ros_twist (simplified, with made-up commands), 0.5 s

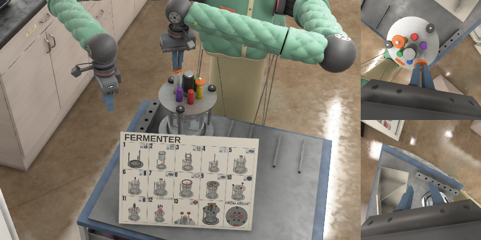R 824 -308 292, 0 0 -100, -79 -61 0, 40. L 601 -139 316, 0 0 -100, 47 -88 1, 6. Base. Camera 1897 184 1304, -71 -17 -68, -25 97 2

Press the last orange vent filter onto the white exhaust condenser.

right_twist: {linear: {x: 0.001, y: 0.000, z: -0.001}, angular: {x: 0.00, y: 0.00, z: 0.00}}
right_gripper: {position: 0.040}
left_twist: {linear: {x: 0.000, y: -0.001, z: -0.014}, angular: {x: 0.00, y: 0.00, z: 0.00}}
left_gripper: {position: 0.000}
cmd_vel: {linear: {x: 0.000, y: 0.000}, angular: {z: 0.000}}
